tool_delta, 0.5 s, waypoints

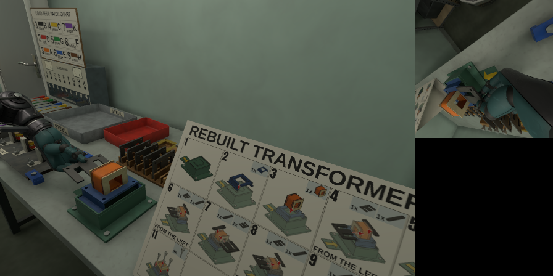R -297 309 461, 97 0 -24, 0 100 1, 0, tips 15 39 122, 24 55 121, 6 55 122, -8 29 64, -17 31 57. Base. Camera 402, 3 42 91, 100 -8 0

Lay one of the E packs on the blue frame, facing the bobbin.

R504504511500499500499t500514494i498493497m500493497r500500499l501500501 B500500500
